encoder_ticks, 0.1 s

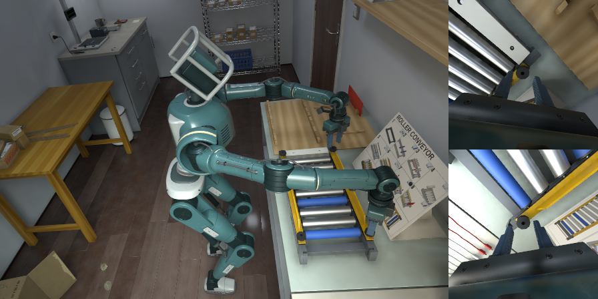R joints 101 38 -116 42 -70 84 -152, 600 -427 120, 0 0 -100, 47 88 0, 42. L joints 92 0 -90 41 -88 91 160, 600 30 123, 0 -1 -100, 87 49 -1, 42. Torso joints 341. Base. Camera 224 -1063 972, -8 79 -61, 99 2 -12
3193,2486,729,2520,1249,3002,319,42,3092,2053,1020,2513,1045,3084,3863,42,341,0,0,2048

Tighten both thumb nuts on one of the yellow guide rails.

3192,2485,729,2520,1249,3002,319,42,3091,2052,1020,2512,1045,3084,3862,42,341,0,0,2048
